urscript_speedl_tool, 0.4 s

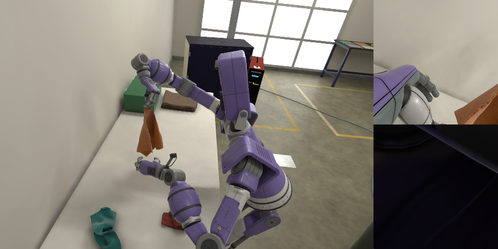R -139 569 1018, -20 91 -37, 85 -3 -53, 0, tips 17 38 125, 22 53 127, 2 48 125, -12 46 122. L -115 761 845, -12 40 91, 99 0 13, 50, tips 15 -14 124, 21 -79 125, 4 -80 125, -13 -80 122. Base. Camera 991, 5 54 84, 100 -9 0

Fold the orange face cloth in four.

speedl(in_tool([0.000, 0.000, 0.000, 0.00, 0.00, 0.00]), a=5) # right
rq_move(255) # right
set_thumb([0.000, 0.000, 0.000]) # right
set_index([0.000, 0.000, 0.000]) # right
set_middle([0.000, 0.000, 0.000]) # right
set_ring([0.000, 0.000, 0.000]) # right
speedl(in_tool([0.054, 0.022, 0.028, 0.12, -0.04, -0.04]), a=5) # left
rq_move(121) # left
set_thumb([0.000, 0.000, 0.000]) # left
set_index([0.000, 0.000, 0.000]) # left
set_middle([0.000, 0.000, 0.000]) # left
set_ring([0.000, 0.000, 0.000]) # left
set_base([0.000, 0.000, 0.000])
